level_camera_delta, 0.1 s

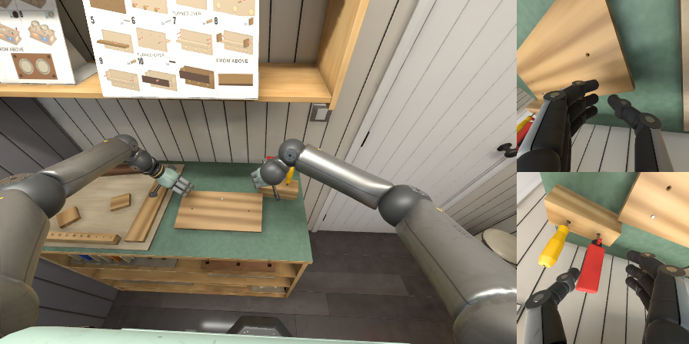R 39 576 512, -2 78 63, -93 21 -30, 70, tips 0 -45 145, 23 43 146, 0 43 146, -23 43 147. L -327 678 519, 43 90 12, -77 29 56, 13, tips 0 16 145, 23 -15 146, 0 -14 146, -23 -14 146. Base. Head 2 47. Camera 1640, 0 73 68, 100 0 0

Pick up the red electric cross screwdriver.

R503494505501517509501t500500500i500500500r500500500 L502499504491484497501t500500500i500500500m500500500r500500500 B500500500 E499500
